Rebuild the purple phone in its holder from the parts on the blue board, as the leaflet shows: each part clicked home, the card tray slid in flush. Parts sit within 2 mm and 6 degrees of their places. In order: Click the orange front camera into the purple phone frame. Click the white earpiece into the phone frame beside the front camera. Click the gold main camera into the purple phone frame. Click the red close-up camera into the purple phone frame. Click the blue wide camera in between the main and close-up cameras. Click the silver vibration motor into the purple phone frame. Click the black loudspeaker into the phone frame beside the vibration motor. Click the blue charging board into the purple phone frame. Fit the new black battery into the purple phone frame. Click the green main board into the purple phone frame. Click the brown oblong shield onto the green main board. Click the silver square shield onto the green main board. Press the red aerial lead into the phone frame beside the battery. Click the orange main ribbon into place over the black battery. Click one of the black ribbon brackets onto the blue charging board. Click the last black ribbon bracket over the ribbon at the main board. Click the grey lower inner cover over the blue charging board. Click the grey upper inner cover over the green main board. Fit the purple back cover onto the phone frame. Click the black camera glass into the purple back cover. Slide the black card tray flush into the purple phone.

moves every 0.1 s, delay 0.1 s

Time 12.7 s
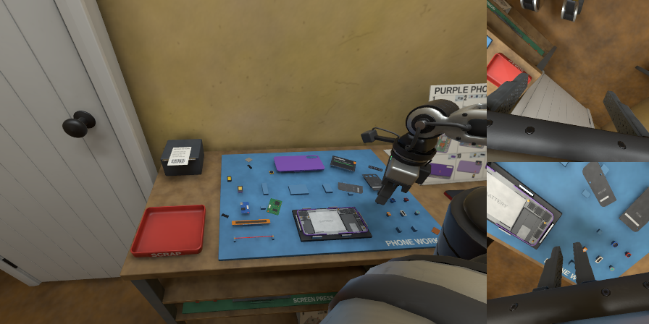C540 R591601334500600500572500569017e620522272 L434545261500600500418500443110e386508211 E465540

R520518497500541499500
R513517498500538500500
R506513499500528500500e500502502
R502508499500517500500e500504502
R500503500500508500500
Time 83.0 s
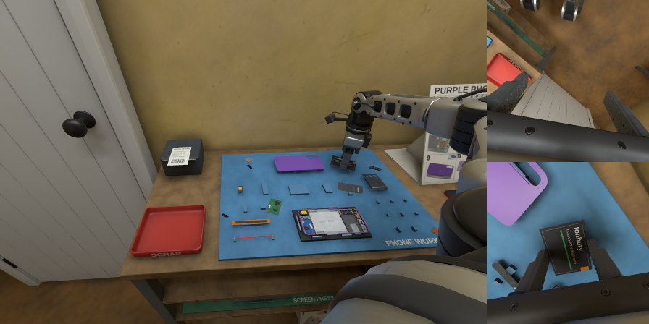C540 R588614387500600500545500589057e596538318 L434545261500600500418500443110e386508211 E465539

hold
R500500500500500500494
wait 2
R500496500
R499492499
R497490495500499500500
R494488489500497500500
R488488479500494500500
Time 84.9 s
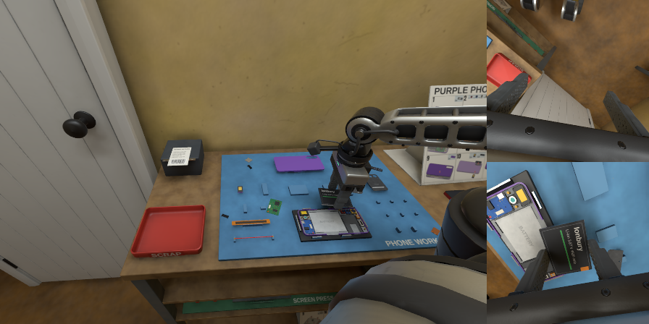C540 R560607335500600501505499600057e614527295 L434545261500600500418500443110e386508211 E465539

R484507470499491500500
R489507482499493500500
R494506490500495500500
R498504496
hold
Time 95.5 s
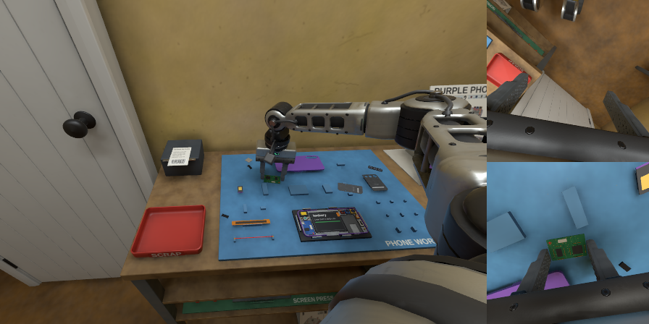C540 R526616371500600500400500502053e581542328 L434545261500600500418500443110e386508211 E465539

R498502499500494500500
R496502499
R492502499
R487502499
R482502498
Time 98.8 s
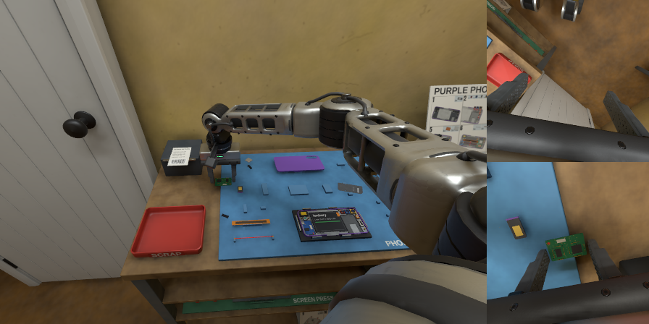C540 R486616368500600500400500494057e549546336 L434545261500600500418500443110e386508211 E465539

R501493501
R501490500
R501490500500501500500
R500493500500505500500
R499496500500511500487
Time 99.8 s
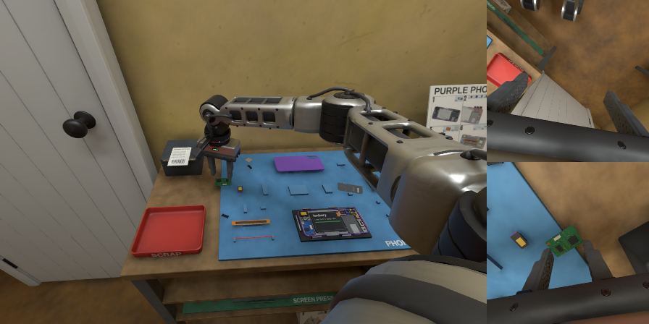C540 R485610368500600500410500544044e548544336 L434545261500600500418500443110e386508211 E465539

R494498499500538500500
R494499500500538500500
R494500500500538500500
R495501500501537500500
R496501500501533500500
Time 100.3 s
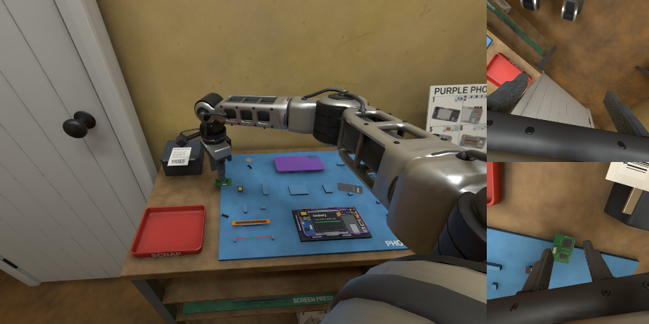C540 R482610368501600500469500595044e546545336 L434545261500600500418500443110e386508211 E465539

R498501500500524501500
R500501500500515501500
R500501500500507500500
hold
hold
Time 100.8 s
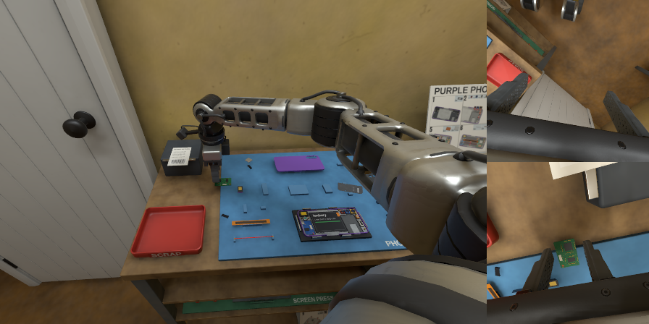C540 R481610368500600500494500600044e545546336 L434545261500600500418500443110e386508211 E465539

hold
R501505497500500500500
R502511495500501500500
R502514497
R501514499
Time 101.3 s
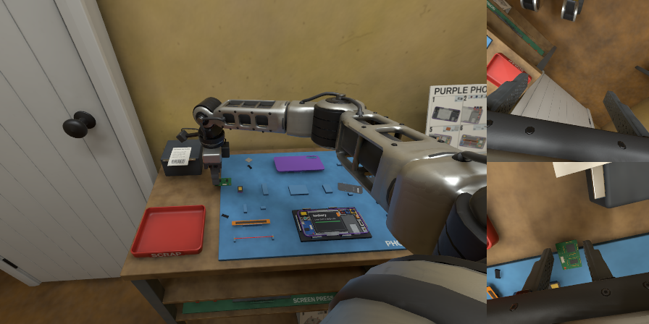C540 R482613367500600500495500600044e546547336 L434545261500600500418500443110e386508211 E465539

R499510500
R499506500
hold
R501501500
R501500500500500500487
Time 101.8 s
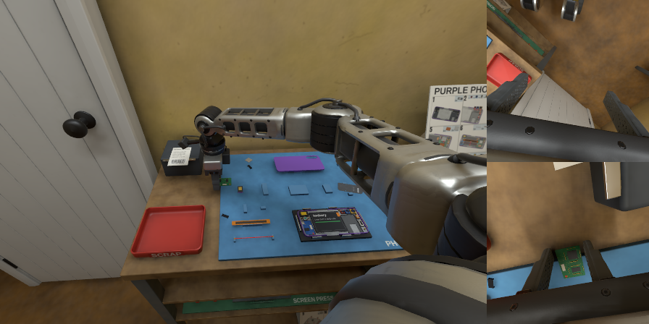C540 R482617367500600500495500600044e545549336 L434545261500600500418500443110e386508211 E465539

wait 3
R500500500500500500497
hold
R500500500500500500497
R500500500500500500497
hold
R500499500
R500495500
R500490500
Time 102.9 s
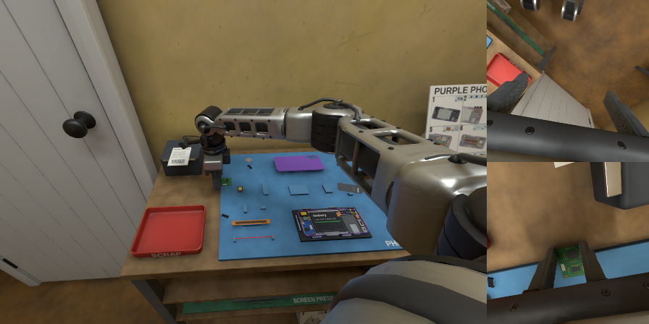C540 R482616367500600500495500600033e546548336 L434545261500600500418500443110e386508211 E465539

R500489500
R500489500500501500500e501491502
R502488500500506500500
R507488499500512500500
R516488498500522500500
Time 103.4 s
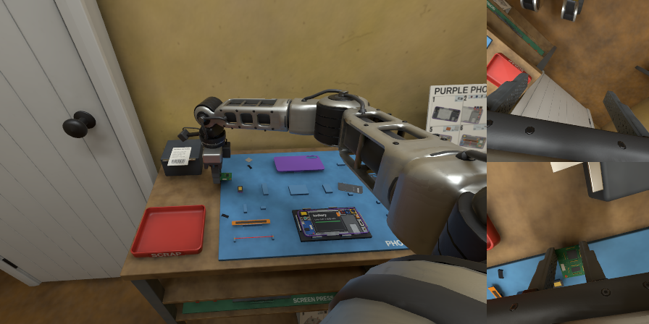C540 R484609366500600500509500600033e548544336 L434545261500600500418500443110e386508211 E465539

R525490498500531500500
R531492497500535500500
R534495496500535500500
R536497496500535500500
R536500497499536500500
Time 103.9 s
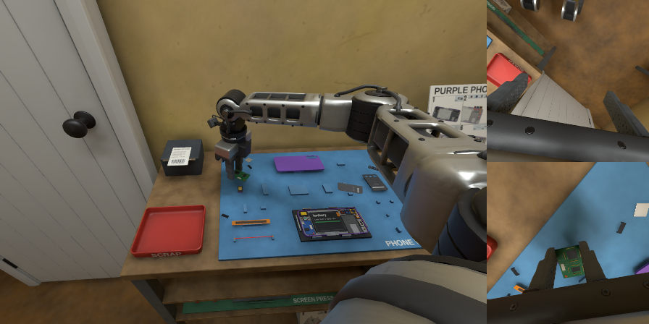C540 R502606365500600501568500573033e565543334 L434545261500600500418500443110e386508211 E465539

R536502497499536500500
R534504496500535500500
R528506497500535500500
R522507498500534500500
R513507499500526500500
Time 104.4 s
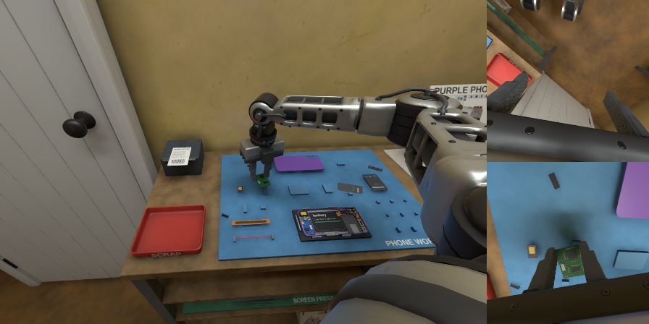C540 R518608363500600500599500516033e580542329 L434545261500600500418500443110e386508211 E465539

R506506500500516500500
R502504500499507499500
R501501500500502499500
hold
hold
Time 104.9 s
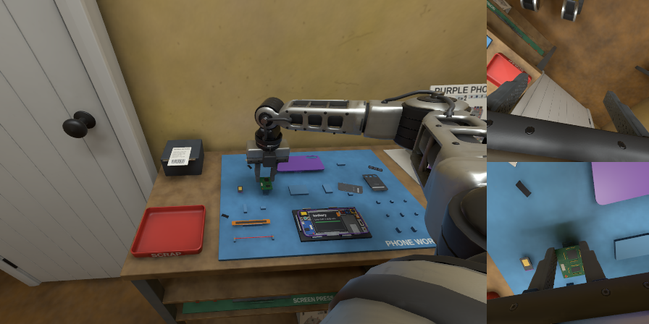C540 R519610363501600500600499506033e581543328 L434545261500600500418500443110e386508211 E465539

R499504500
R499508500
R500510500
R500510500
R500508500
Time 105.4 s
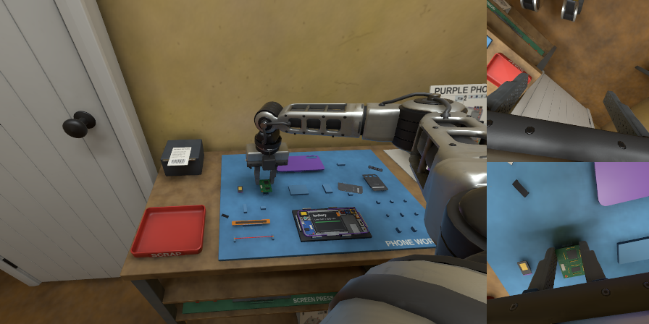C540 R518614363501600500600499506033e580544328 L434545261500600500418500443110e386508211 E465539

R500505500500500501500
hold
R500501500500500500508
hold
hold
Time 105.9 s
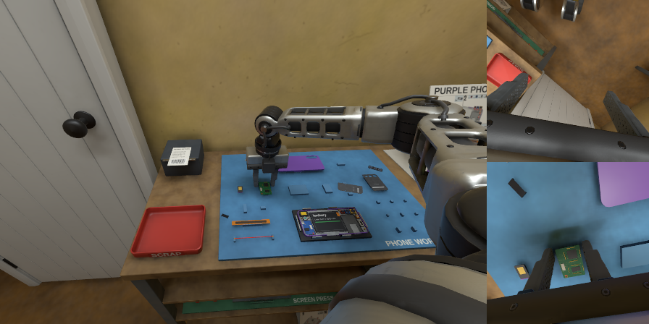C540 R518615363500600500600500506041e580544328 L434545261500600500418500443110e386508211 E465539

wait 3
R500493500
R500487499
R500486494
R501489489500500500503
R501495489
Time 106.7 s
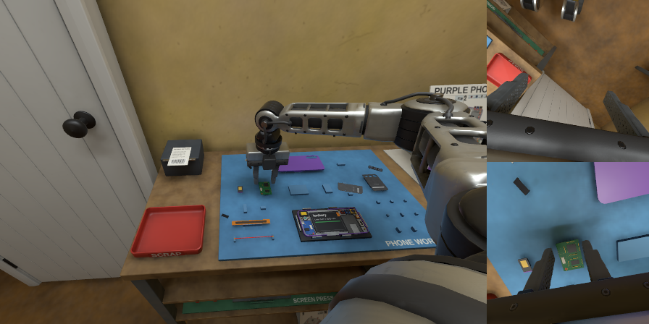C540 R519610361500600500600500506044e582543328 L434545261500600500418500443110e386508211 E465539

R501500492
hold
R500501499
hold
hold
R500505500
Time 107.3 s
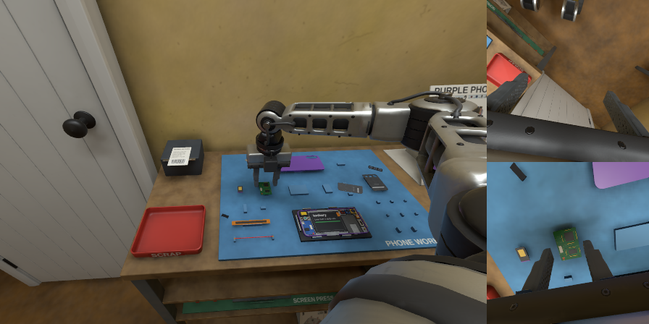C540 R519610358500600500600500506044e583542327 L434545261500600500418500443110e386508211 E465539

R500510500
R500510500
R500506500
R500504500
R500503500
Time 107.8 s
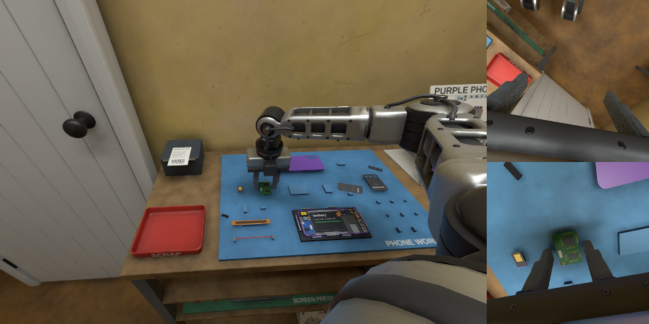C540 R519614359500600500600500506044e582544327 L434545261500600500418500443110e386508211 E465539

R500502500
hold
R500500500500500500486
hold
hold
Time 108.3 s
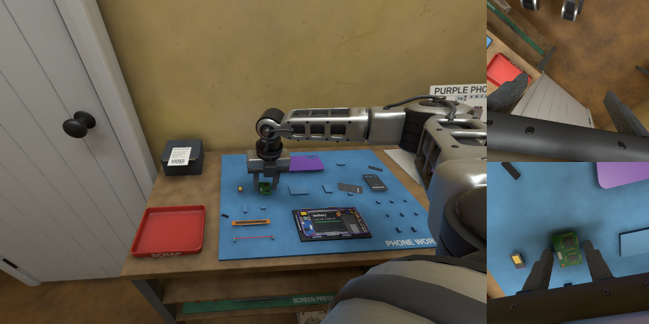C540 R519614359500600500600500506033e582544327 L434545261500600500418500443110e386508211 E465539

hold
hold
R500500500500501500496
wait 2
R500495500
R501490499
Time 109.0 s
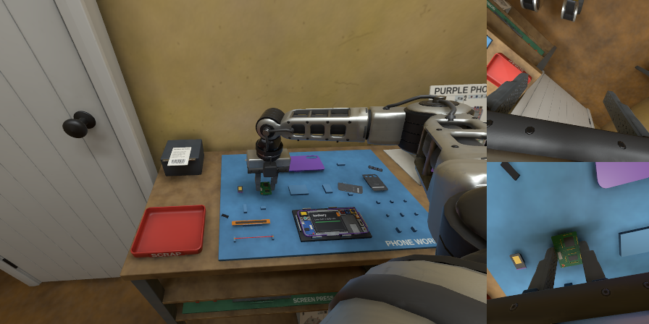C540 R519614358500600500600500506033e582544327 L434545261500600500418500443110e386508211 E465539

R505488497
R511488493
R520488488
R528490482
R535493478
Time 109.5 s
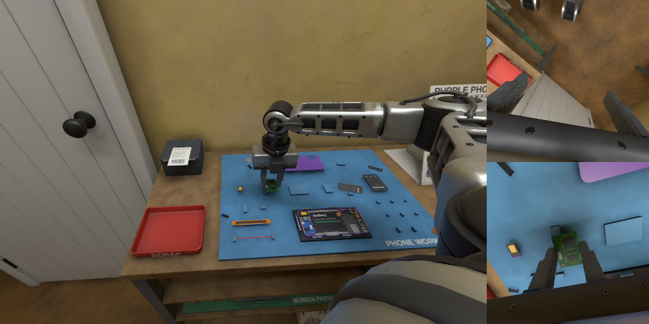C540 R525608354500600501600500506033e591540322 L434545261500600500418500443110e386508211 E465539

R539495476
R540497475
R540498475
R540499475
R540500476499501500500e526484461
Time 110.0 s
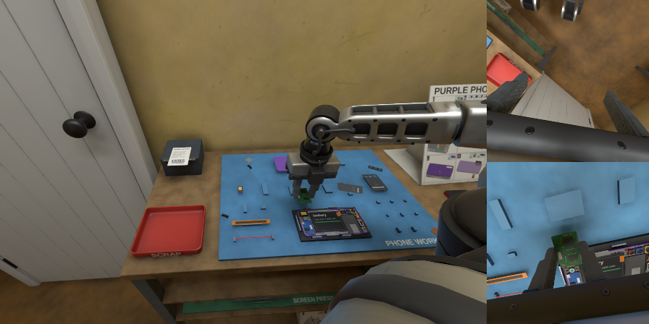C540 R549605339500600501600500506033e609530304 L434545261500600500418500443110e386508211 E465539

R540502476e521484460
R538504476e517482461
R533505479e513484465
R526506484
R517506490
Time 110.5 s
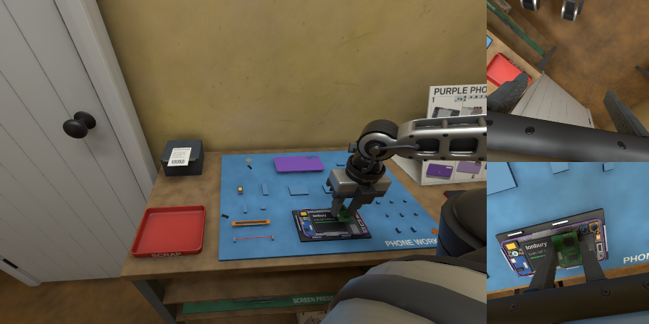C540 R567607328500600500600500505033e617521284 L434545261500600500418500443110e386508211 E465539

R508505496
R503504498
hold
hold
hold
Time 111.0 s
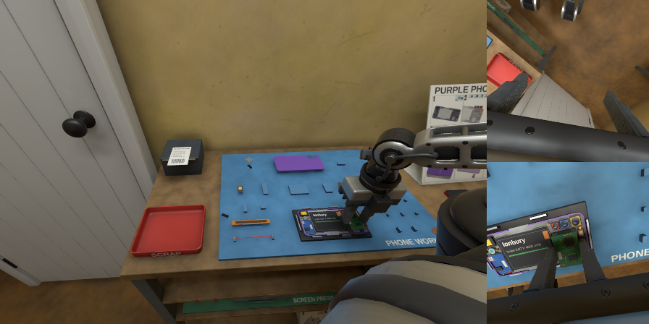C540 R571609326500600500600500505033e617520283 L434545261500600500418500443110e386508211 E465539

R500502500500499500500
R499505500500498500500
R499505500
R500503500
hold
R500500500501500500510
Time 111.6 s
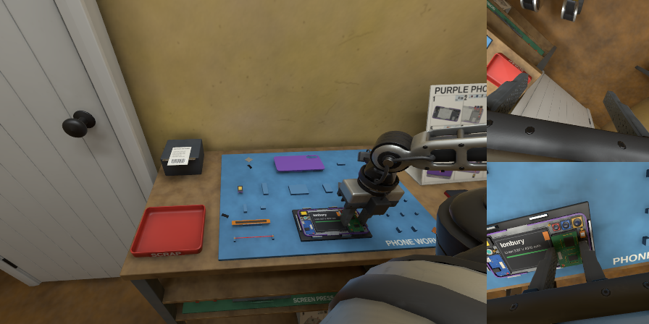C540 R570611326500600500600500506033e617521284 L434545261500600500418500443110e386508211 E465539

R500500500500500500506
hold
R500500500500500500500
hold
R500497500
R500495500
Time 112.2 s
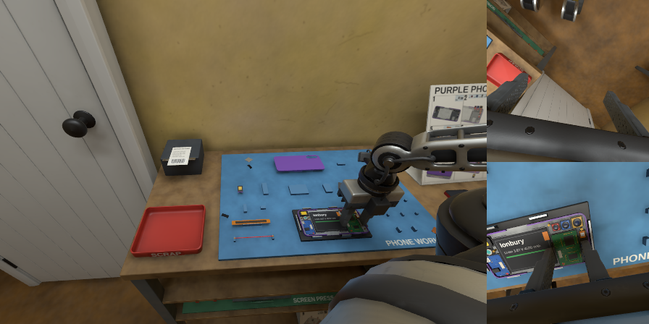C540 R570611326500600500600500506039e617520284 L434545261500600500418500443110e386508211 E465539

hold
hold
R500500500500500500461
hold
hold
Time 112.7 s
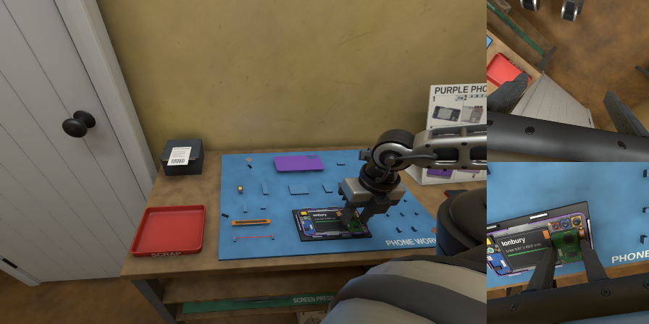C540 R570609326500600500600500506006e617520283 L434545261500600500418500443110e386508211 E465539

hold
hold
R500503500
R500506500
R500506500
R501505500
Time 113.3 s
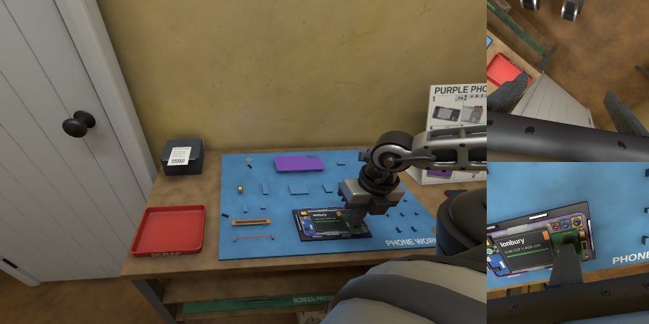C540 R570611326500600500600500506000e617521284 L434545261500600500418500443110e386508211 E465539

R501507500
R501509499
hold
hold
R501510499
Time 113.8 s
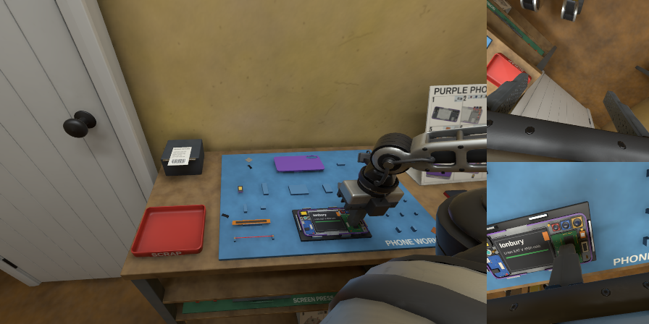C539 R571611327500600501600500506000e617521284 L434545261500600500418500443110e386508211 E465539

R501511499
R501511499
hold
R501512499
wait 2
R501507499
R501502499
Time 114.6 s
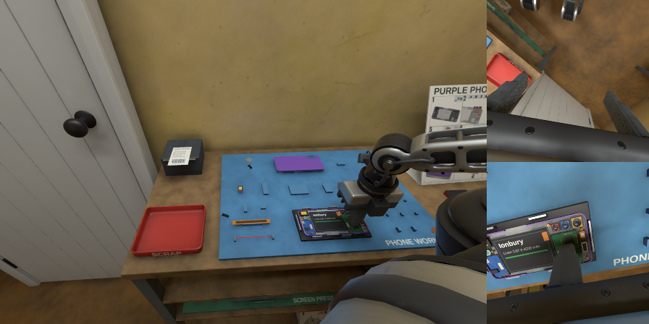C540 R571611326500600501600500506000e617520284 L434545261500600500418500443110e386508211 E465539

R501498499
R502493499500499500500
R506490499500494500500
R511490499500488500524e503496487
R521492499500477500500e503494482
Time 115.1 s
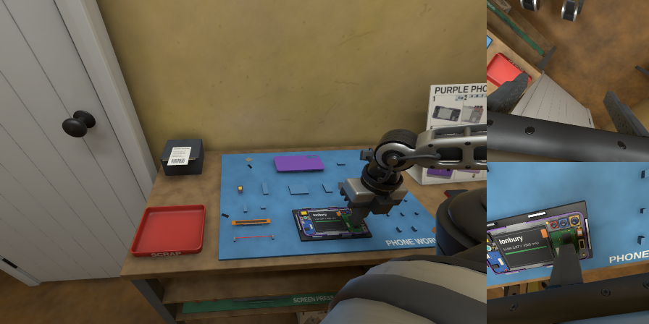C540 R573608326500600500599500513000e618519280 L434545261500600500418500443110e386507211 E465540

R530493499500466500500e503490477
R536495498500459500500e502489475
R539497497500456500500e501490477
R541498497500455499500e500492480
R541499498500455500500e500495482
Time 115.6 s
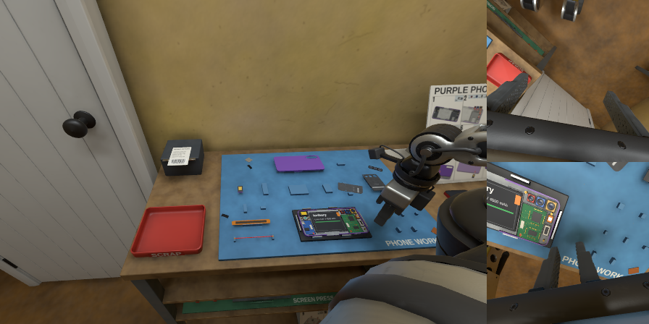C540 R593606324500600500561500579024e619514268 L434545261500600500418500443110e386508211 E465539

R541501497500455500500e500499485
R541502497500455500500e500500488
R541503497500455499500e501505489
R539504498500456499500
R533506498500458500500
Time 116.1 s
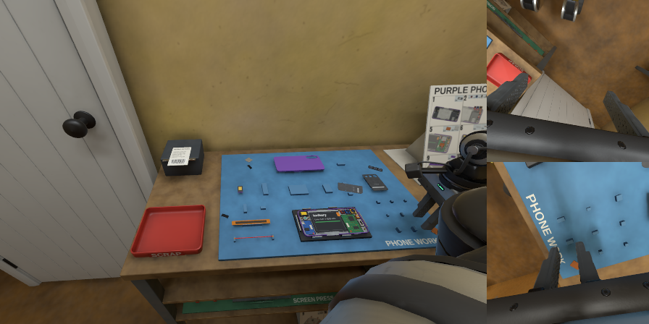C540 R613606323500600500490500599024e619515261 L434545261500600500418500443110e386508211 E465540

R526507498500461500500
R516507499500471499500
R508506500500482499500
R503504500500491500500
Re501505498
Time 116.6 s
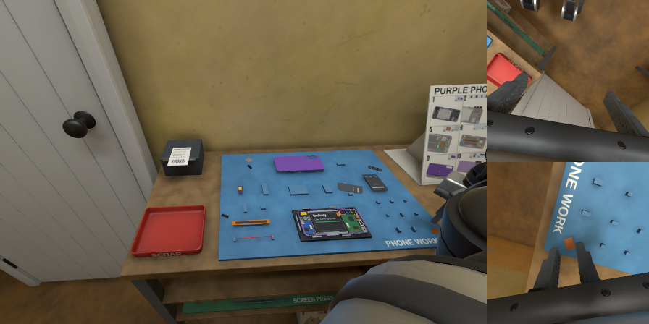C540 R624610322500600500440500580024e620517261 L434545261500600500418500443110e386508211 E465539

hold
hold
R499505502500499500500
R499510503500498500500
R499513502
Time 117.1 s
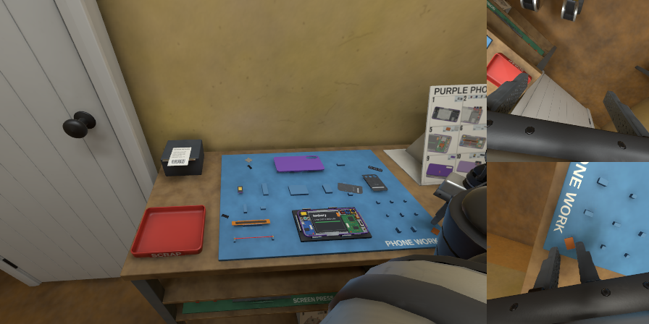C540 R624611323500600500438500579024e620519262 L434545261500600500418500443110e386508211 E465539

R500512501
R500509500
R500505500
R500502500
hold
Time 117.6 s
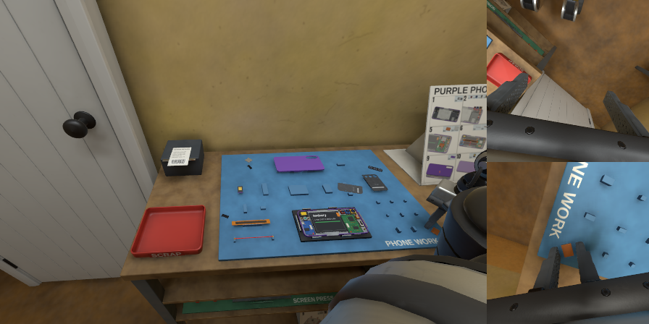C540 R623616323500600500438500578024e620521264 L434545261500600500418500443110e386508211 E465539

R500502500500500500487
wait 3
R500502500500500500497
R500502500500500500506
hold
hold
R500497500
R500493500
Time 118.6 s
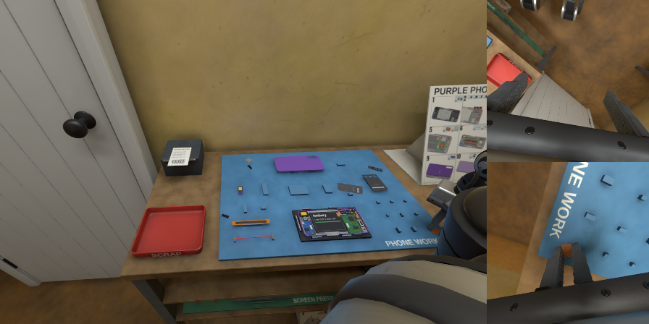C540 R623615323500600500438500578013e620520263 L434545261500600500418500443110e385508211 E465539

R500490500
R499489500
R495489500500502500500
R488488500500505500500
R477489500500509500500
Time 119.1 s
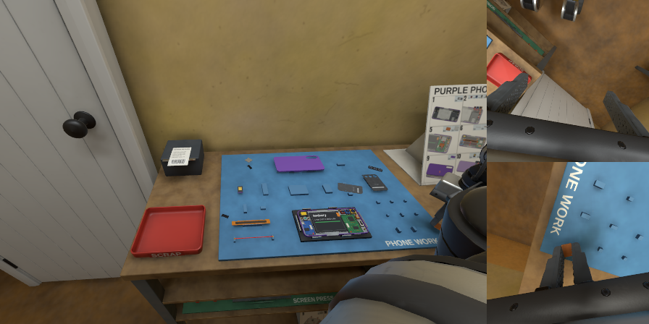C540 R621609323500600500441500581013e619517261 L434545261500600500418500443110e386508211 E465539

R466490500500512500500e499495499
R458492500500513500500e499496502
R453495500500514500500e499497508
R451498500500514501500e500500512
R451499500500514501500
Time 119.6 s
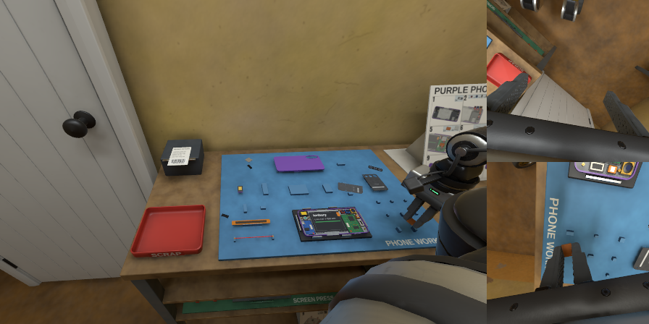C540 R598606323501600500462500593013e619515264 L434545261500600500418500443110e386508211 E465540

R451501500500515500500
R452504500500515500500
R460505500500514501500
R469506500500513501500
R480507500500510501500
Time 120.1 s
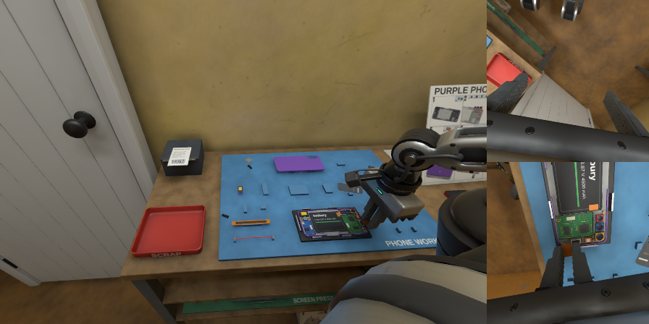C540 R574608323500600500488500599013e618518277 L434545261500600500418500443110e386508211 E465539

R490507500500507500500
R496504500e500505504
Re501504499
hold
hold
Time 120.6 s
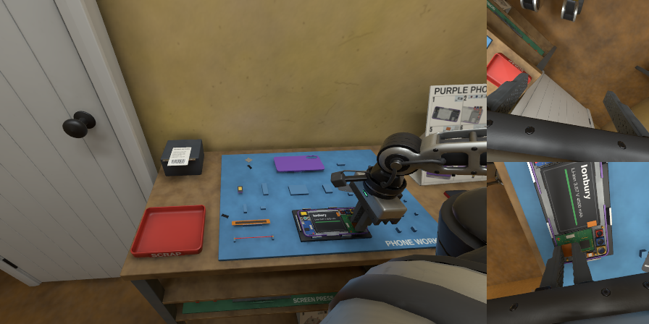C540 R572609323500600500494500600013e618520280 L434545261500600500418500443110e386508211 E465540

R500503499
R501506499
R501505500
R500503501
hold
